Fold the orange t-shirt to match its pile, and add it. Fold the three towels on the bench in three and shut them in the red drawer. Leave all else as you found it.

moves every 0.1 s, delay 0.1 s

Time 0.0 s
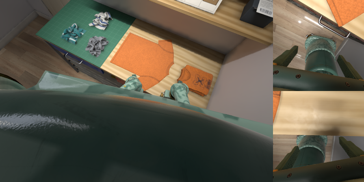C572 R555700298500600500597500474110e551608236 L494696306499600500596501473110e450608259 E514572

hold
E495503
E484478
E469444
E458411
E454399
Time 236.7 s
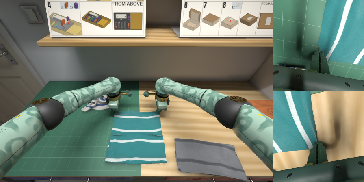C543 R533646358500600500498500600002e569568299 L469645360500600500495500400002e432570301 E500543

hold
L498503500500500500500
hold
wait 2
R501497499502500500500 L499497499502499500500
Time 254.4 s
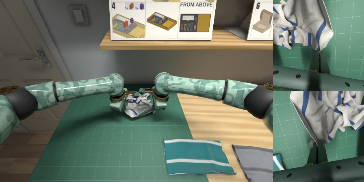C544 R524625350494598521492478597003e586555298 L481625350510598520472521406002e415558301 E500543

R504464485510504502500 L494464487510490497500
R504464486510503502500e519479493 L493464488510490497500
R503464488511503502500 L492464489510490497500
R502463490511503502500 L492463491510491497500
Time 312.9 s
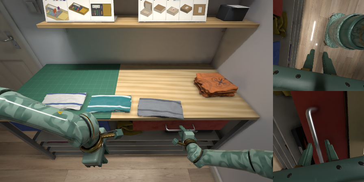C544 R569671344501547588501412547034e604588268 L469625290513599500499500400023e395543294 E500543

hold
hold
hold
R500500500500500500466
hold
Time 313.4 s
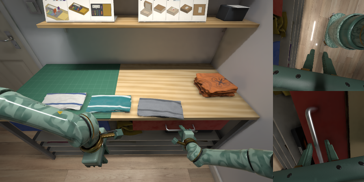C544 R569672344501547588501412547034e604588268 L469625290513599500499500400023e395543294 E500543

hold
R500497501
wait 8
R500497500
R500497497
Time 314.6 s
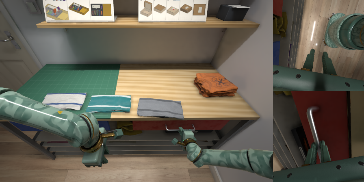C544 R569672344501548588500412548012e603588268 L469625290513599500499500400023e395543294 E500543

R500497495
R500497493
R500497491
R500497491
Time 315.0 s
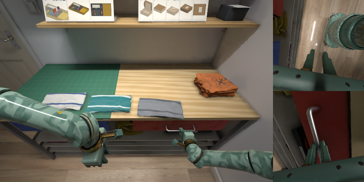C544 R569672342501548588500412548012e604588267 L469625290513599500499500400023e395543294 E500543

R500497492
R500497492
R500497491
R500497491
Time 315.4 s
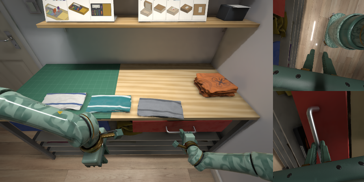C544 R569672340501548588500412548012e605588266 L469625290513599500499500400023e395543294 E500543

R500497492
R500497492
R500497492
R500497492
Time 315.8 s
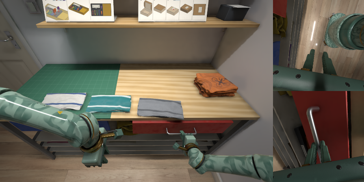C544 R569672337501548588500412548012e606588264 L469625290513599500499500400023e395543294 E500543

R500497492
R500497491
R500497491
R500497492
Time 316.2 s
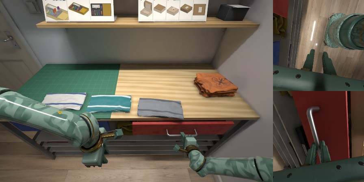C544 R569672335501548588500412548012e607589263 L469625290513599500499500400023e395543294 E500543

R500497492
R500497492
R500497491
R500497491
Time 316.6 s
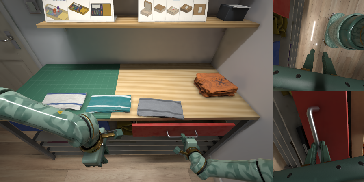C544 R569672332501548588500412548012e608589262 L469625290513599500499500400023e395543294 E500543

R500497491
R500497492
R500497492
R500497491
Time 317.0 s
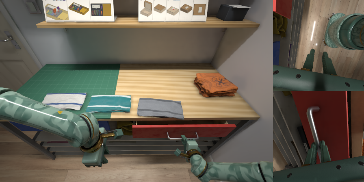C544 R569672330501548588500412548012e609589260 L469625290513599500499500400023e395543294 E500543

R500497491
R500497491
R500497492
R500497492
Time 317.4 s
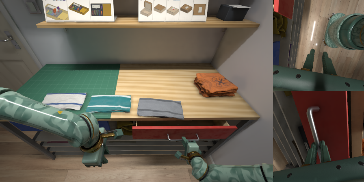C544 R569672327501548588500412548012e609589259 L469625290513599500499500400023e395543294 E500543

R500497491
R500497491
R500497491
R500497492
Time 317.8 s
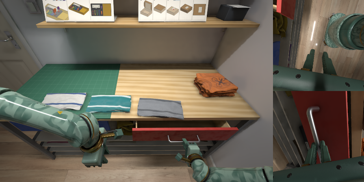C544 R569672325501548588500412548012e610589258 L469625290513599500499500400023e395543294 E500543

R499497492
R499497491
R499497491
R499497491
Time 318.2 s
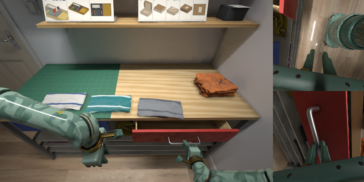C544 R569672322501548588500412548012e611589256 L469625290513599500499500400023e395543294 E500543

R500497492
R499497492
R499497492
R499497491
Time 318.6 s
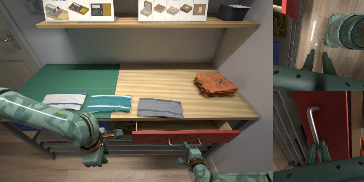C544 R569672320501548588500412548012e611589255 L469625290513599500499500400023e395543294 E500543

R499497491
R499497491
R499497492
R499497492500500500500
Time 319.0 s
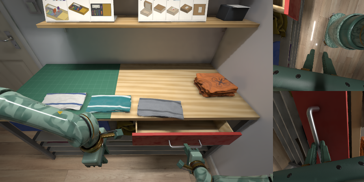C544 R569672317501548588500412548012e612590254 L469625290513599500499500400023e395543294 E500543

R499497491
R499497490
R499497491
R499497492
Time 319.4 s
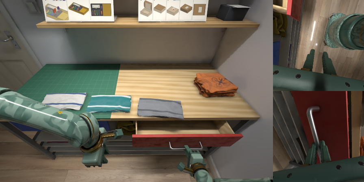C544 R569672315501548588500412548012e612590253 L469625290513599500499500400023e395543294 E500543

R499497492
R499497491
R499497491
R499497491
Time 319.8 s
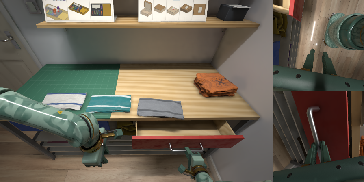C544 R569672312501548588500412548012e613590252 L469625290513599500499500400023e395543294 E500543

R499497491
R499497491
R499497491
R499497491
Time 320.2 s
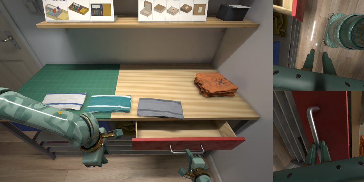C544 R569672310501548588500412548012e613590250 L469625290513599500499500400023e395543294 E500543

R499497491
R499497491
R499497491
R499497491
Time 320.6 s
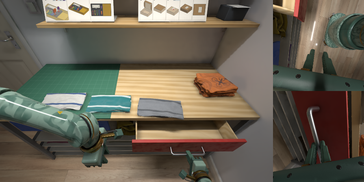C544 R569672307501548588500412548012e613590249 L469625290513599500499500400023e395543294 E500543

R499497491
R499497491
R499497491
R499497491
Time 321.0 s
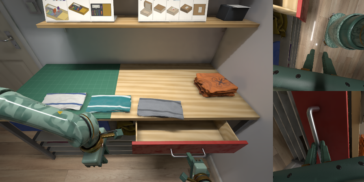C544 R569672305501548588500412548012e614590248 L469625290513599500499500400023e395543294 E500543

R499497491
R499497491
R499497491
R499497491
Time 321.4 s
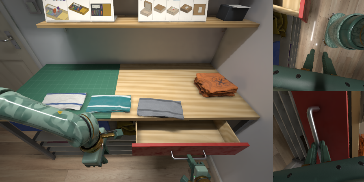C544 R569672302501548588500412548012e614590246 L469625290513599500499500400023e395543294 E500543

R499497491
R499497491
R499497491
R499497491
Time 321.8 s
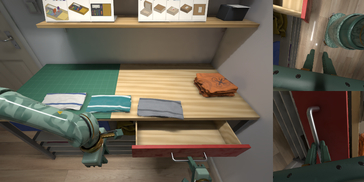C544 R569672300501548588500412548012e615590245 L469625290513599500499500400023e395543294 E500543

R499497491
R499497491501500500500
R499497491
R499497491
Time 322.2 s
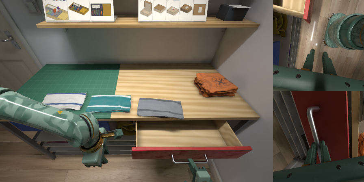C544 R569672297501548588500412548012e615591243 L469625290513599500499500400023e395543294 E500543

R499497491
R499497491
R499497491
R499497491
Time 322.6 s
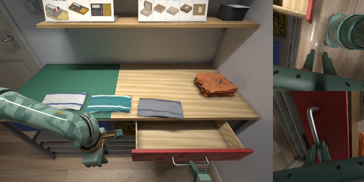C544 R569672295501548588500412548012e615591243 L469625290513599500499500400023e395543294 E500543

R499497491
R499497491
R499497491
R499497491
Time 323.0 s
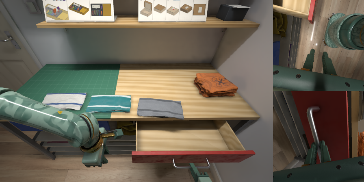C544 R569672292501548588500412548012e615591241 L469625290513599500499500400023e395543294 E500543

R499497491
R498497491
R498497491
R498497492
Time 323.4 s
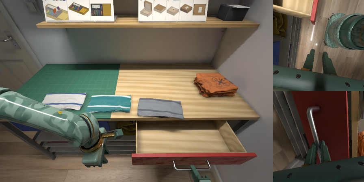C544 R568672290501548588500412548012e615591240 L469625290513599500499500400023e394543294 E500543

R499497492
R499497491
R498497490
R498497491
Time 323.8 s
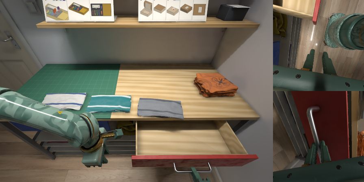C544 R569672287501548588500412548012e616591239 L469625290513599500499500400023e395543294 E500543

R498497491
R498497491
R498497491
R498497491
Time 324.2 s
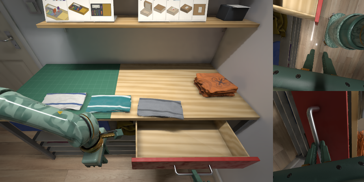C544 R568672285501548588500412548012e616591237 L469625290513599500499500400023e394543294 E500543

R498497491
R498497491
R498497491
R498497491
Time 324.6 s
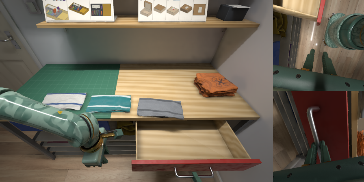C544 R568672283502548588500412548012e616591236 L469625290513599500499500400023e394543294 E500543

R498497491
R498497491
R498497491
R498497491
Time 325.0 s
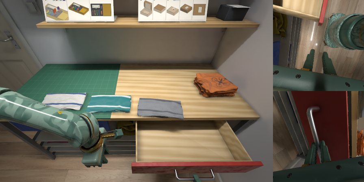C544 R568672280502548588500412548012e616592235 L469625290513599500499500400023e394543294 E500543

R498497491
R498497491
R498497490
R498497490
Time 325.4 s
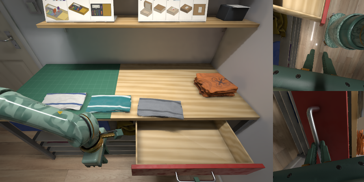C544 R568672278502547588500412547012e616592234 L469625290513599500499500400023e394543294 E500543

R498497491
R498497491
R498497491
R498497491
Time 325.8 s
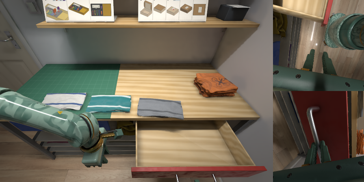C544 R568672275502547588500412547012e616592232 L469625290513599500499500400023e394543294 E500543

R498497491
R498497491
R498497491
R498497491
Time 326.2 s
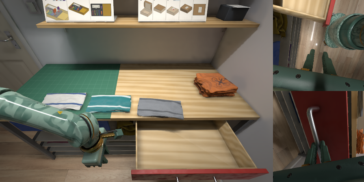C544 R568672273502547588500412547012e616592231 L469625290513599500499500400023e394543294 E500543

R498497490
R498497490
R498497491
R498497491
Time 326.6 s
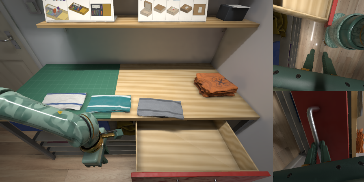C544 R568672270502547588500412547012e616592230 L469625290513599500499500400023e394543294 E500543

R498497491
R498497490
R498497490
R498497490
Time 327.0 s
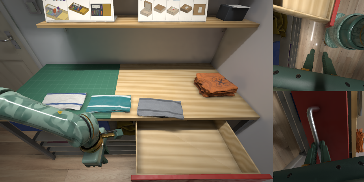C544 R568672267502547588500412547012e616592228 L469625290513599500499500400023e394543294 E500543

R498497491
R498497491
R498497492
hold
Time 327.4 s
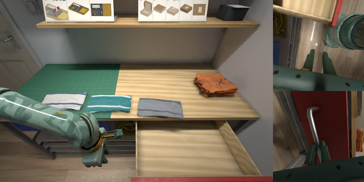C544 R568672265502547588500412547012e615593227 L469625290513599500499500400023e394543294 E500543

hold
hold
R500499500500500500500
hold
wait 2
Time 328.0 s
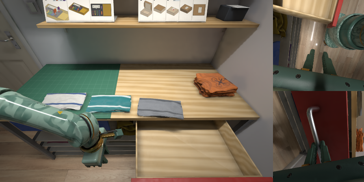C543 R569672265502547588500412547012e616593227 L469625290513599500499500400023e395543294 E500543

R500500500
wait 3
R500500500500500500524
hold
hold
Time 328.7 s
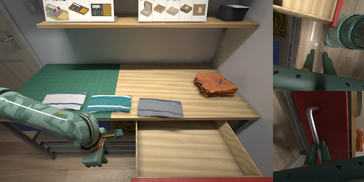C544 R569672265502547588500412547024e616593227 L469625290513599500499500400023e395543294 E500543

hold
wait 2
R500498497
R499494488500499500500
R498489479
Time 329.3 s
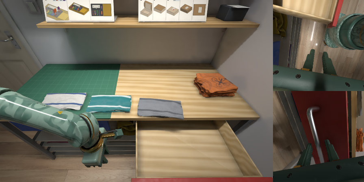C544 R568672264501547588500412547036e616593227 L469625290513599500499500400023e395543294 E500543

R499485479498499501500
R501482485494499502500
R504480492490498502500
R506479498487497502500
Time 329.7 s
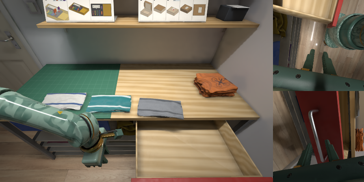C544 R569664256499555584501416555036e622585225 L469625290513599500499500400023e395543294 E500543

R508479500486497502500
R509479500486497502500
R508479500485497503500
R507480502485498503500
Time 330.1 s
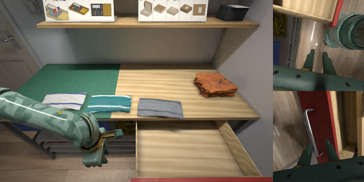C544 R572656256494570571501428570036e629573227 L469625290513599500499500400023e395543294 E500543

R507481505485499502500
R507481509485499501500
R506482513485499502500
R505482515485499502500
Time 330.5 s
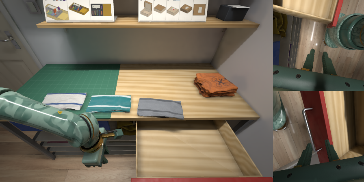C544 R575648259491584554501446584036e635556228 L469625290513599500499500400023e395543294 E500543

R505482518485499502500
R504483520486499502500
R503485522486500502500
R502487522485500501500
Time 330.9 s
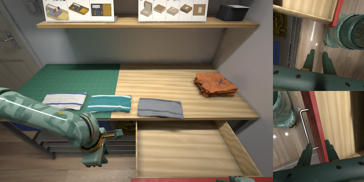C544 R577641267488593534501466594036e636544227 L469625290513599500499500400023e395543294 E500543

R501488523488499501500
R499489524491499501500
R498490525493500500500
R498491527495500499500
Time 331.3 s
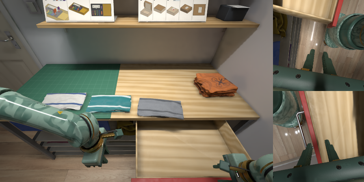C544 R578636278486597519501481598036e636545230 L469625290513599500499500400023e395543294 E500543

R498491530496500499500
R497491532496501499500
R496491534496501499500e493514527
R496492536496500499500e491513530
